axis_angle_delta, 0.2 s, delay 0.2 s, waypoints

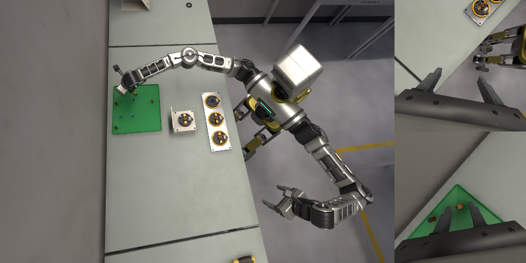R 590 -586 48, 19 -49 -85, -93 -36 0, 40. L 379 306 177, 0 -42 -91, -100 -1 0, 84. Base. Camera 700 60 953, -29 -21 -93, -77 63 10

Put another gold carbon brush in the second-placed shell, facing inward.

right position: 0.5 -0.6 -1.5; rotation: 0.00 0.00 -1.00 1.0
left position: 0.0 0.0 0.0; rotation: -0.10 0.11 -0.99 0.5
base: 0.0 0.0 0.0
